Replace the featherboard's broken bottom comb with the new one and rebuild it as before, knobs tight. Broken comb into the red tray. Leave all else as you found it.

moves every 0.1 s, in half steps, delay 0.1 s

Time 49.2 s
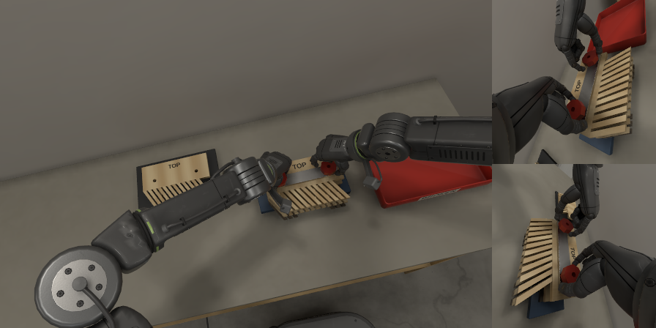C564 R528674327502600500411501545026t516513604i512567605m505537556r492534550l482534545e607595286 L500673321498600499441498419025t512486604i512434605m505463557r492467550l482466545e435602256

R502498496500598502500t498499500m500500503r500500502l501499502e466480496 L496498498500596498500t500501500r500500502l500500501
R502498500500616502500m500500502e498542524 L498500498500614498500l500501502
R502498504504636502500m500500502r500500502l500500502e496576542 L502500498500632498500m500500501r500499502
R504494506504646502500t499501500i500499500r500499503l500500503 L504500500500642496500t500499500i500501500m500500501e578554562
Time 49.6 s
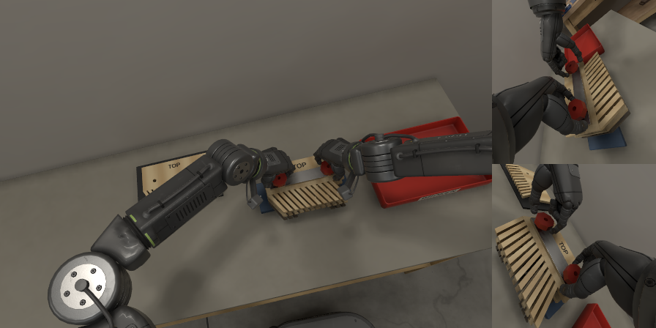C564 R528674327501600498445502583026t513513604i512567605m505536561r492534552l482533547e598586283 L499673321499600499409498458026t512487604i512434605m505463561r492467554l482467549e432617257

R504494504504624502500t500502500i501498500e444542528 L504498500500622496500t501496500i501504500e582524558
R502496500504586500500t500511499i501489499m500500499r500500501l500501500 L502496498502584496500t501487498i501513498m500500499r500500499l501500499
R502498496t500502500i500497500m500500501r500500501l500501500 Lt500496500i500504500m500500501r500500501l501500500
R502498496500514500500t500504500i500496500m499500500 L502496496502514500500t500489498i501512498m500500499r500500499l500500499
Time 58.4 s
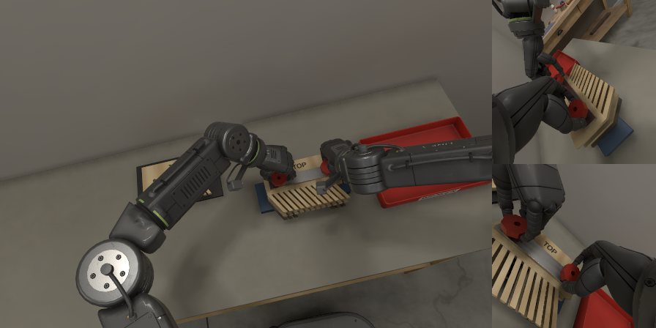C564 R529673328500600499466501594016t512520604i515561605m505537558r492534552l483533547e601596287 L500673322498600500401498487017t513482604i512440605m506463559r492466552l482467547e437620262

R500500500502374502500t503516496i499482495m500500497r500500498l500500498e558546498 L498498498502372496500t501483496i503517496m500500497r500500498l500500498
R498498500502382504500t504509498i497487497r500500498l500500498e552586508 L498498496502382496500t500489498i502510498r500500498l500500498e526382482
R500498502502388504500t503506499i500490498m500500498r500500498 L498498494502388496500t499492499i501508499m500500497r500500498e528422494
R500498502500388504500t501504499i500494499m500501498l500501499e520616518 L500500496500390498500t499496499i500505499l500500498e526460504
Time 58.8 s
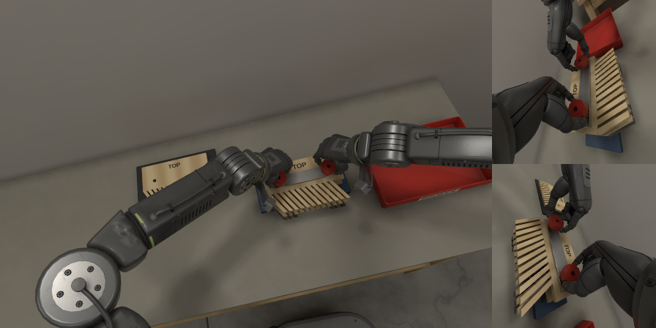C564 R529673328502600500415501552018t513519604i513561605m505537555r492534550l483533545e612602287 L499673322499600500432499427018t514482604i513439605m506463556r492466550l482466545e434604256

R500500500498382502500m500501499r499501499 L500498496502382498500t500497499i500505499m500499499r499499499l500499499
R498500498498370502500t497508499i501491499 L498498498502370498500m500500501r499498500l500500501
R500500496498360502500t497513497i502486497l500501500e422564532 L500498500504358500500t502495499i501510498m500500502r500499501e574490546
R500500494496356504500t497517496i502482496r500501499l500501499e392534533 L502498500504354500500t502490498i502516497e598482551
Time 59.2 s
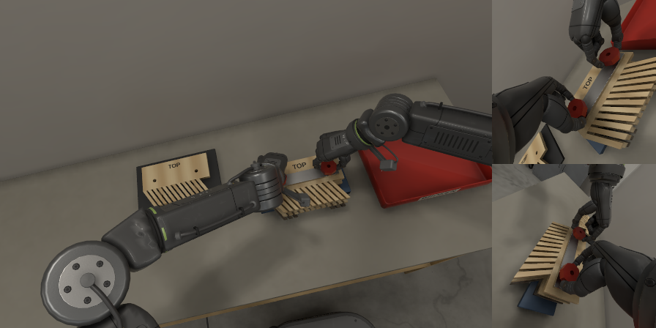C564 R529673328502600501400502491019t516518604i512562605m505537554r491535549l482534544e613618290 L499673321500600499489499401019t513481604i513437605m506463555r491465549l482466545e439598257

R498498494496384504500t497514496i502483496m500500499 L502498500504382502500t502481495i503524493
R498498494496426504500t498512497i502485497 L502498498502424502500t501476493i503525492m500499498r500499499l500499499
R498498496498464502500t498511497i503486497r500501499 Lt502477494i503523493m500500498r499499498
Rt498511498i502488498 L500498496t502479494i503520494m500500498l500499498
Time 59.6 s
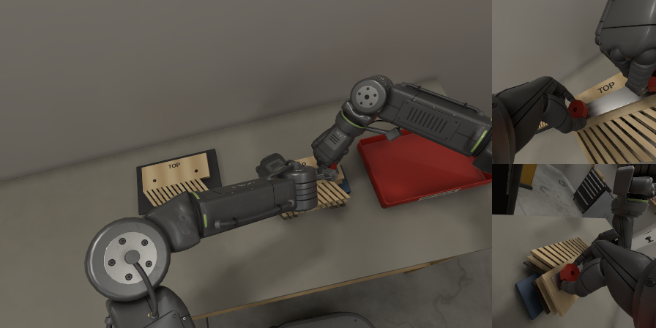C564 R529673328500600500422500438018t514519604i512561605m505537553r492535548l482535543e599622294 L500673322500600500546500411018t513482604i512440605m506463555r492465549l482466545e451596264

Lt502483496i502517496m500500498r500499498
L500498496t502486497i501514497
Rt499511498 Lt502489498i501511498
Rt499510498i502490498 Lt502492498i501509498
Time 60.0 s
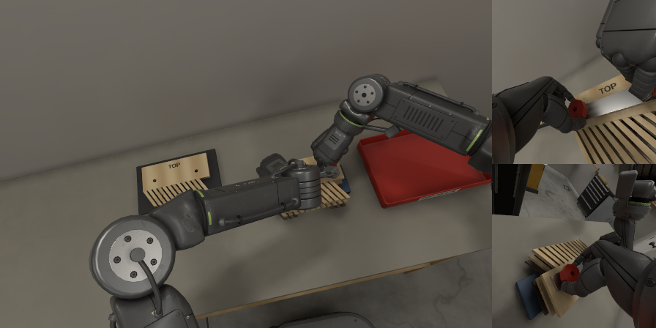C564 R529673328500600500424500435019t513518604i513561605m505537553r492536547l482535543e598623294 L500673322500600500549500413018t513482604i512439605m506463553r492464547l482465543e453596265

Rt498508498i501492498 Lt502494499i501508499
Rt498507499i501493499 Lt501495499i500507499m500500501r500500501
Rt499508499 L500498496t501492499i501510498
Rt499512498i501489498 Lt501491499i501511498
Ri501488497 Lr499500499
Rt499510498i501489498 Lt501492498i501510498m500500499
Rt499509498i501491498 Lt501494499i501509499
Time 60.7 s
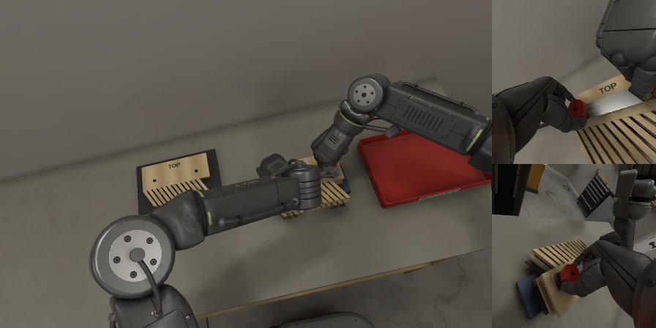C564 R529673328500600500424500435019t513518604i513561605m505537553r492536547l482535543e597623294 L500673322500600500549500413019t513482605i512438605m506462553r491464547l482465543e453596265

Rt499508498 Lt501495499i501508499m499500500
Ri501493499e494494500 Lm500500501r500500501
R500498496500496500500i502492498 L500498498500496500500i501507498m500500502l500501501
R500498498500494500500t499506499i501494499 L500498498500494500500t500497499i500505499m500500501l500500501
R500498496500496500500t500501500i500498500e492494500 L500498498500496500500t500499500i500501500m500500499r500500499l500499500
R500498496500514500500t500499500i499501500e506492500 L500498496500514500500t500501500i500499500l500499499
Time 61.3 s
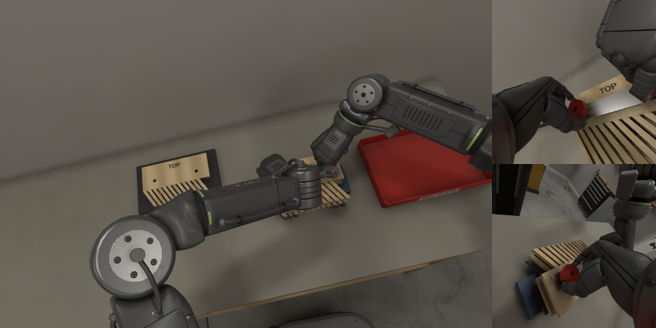C564 R529673328500600500425500434019t513517604i513561605m505537553r492536547l482535543e597622294 L500673322500600500550500414019t513482604i513438605m505463554r491464548l481465544e453596265

R500500496502556500500t500498500i500502500 L500498496500556500500t500502500i500498500e464498482
R500500496502600500500t500498500i500502500 L502500496500598500500t500503500i500497500
R500498494502630500500t500497500i500503500e594452469 L502498496500630500500t500503500i500497500e418508456
R500496494500640502500 L500498496500640500500t500503500i500497500
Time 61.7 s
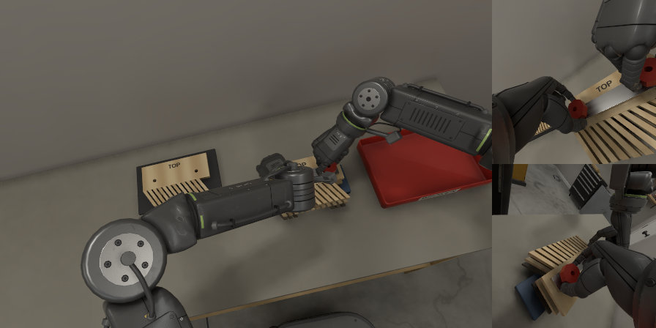C564 R529673328501600500413501452022t513515604i513563605m505537553r492536547l482535543e603619293 L500673322500600499531499405023t513484604i513436605m505463553r491464547l481465543e449596263

R498496494500638504500i500502500e542400466 L498498496502638498500e422536462
R496496496500630504500 L498496498502630498500m500501504r500500502l501502502
R494496496500616504500m500499504r500499504l500499503e442344464 L498496500504618496500t500501500i500501500m500501506r500501503l501503503e444570484
R498496496500604504500m500499506r500499503e410348462 L496496502504606496500m500501507r500503504l500501503
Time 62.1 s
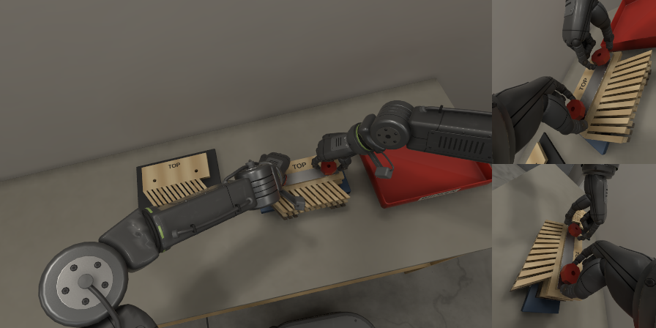C564 R529673328502600500403502524026t513513604i513566605m505537553r492536547l482535543e612606288 L500673321499600498459498409026t513487604i513433605m505463553r491464547l481465543e437599256

R502496496500596504500m500499506r500497504e416390470 L498496500502596496500m500500505r500501505l500500502
R504498496500600502500m500500505r500498503l501498503e456460490 L498498498502602496500m500500504l500499503
R502498498500616502500l501499503e488528518 L500498498500616498500r500500503
R500496504504632502500m500500502r500500502e492572538 L502498500500632498500r500500502
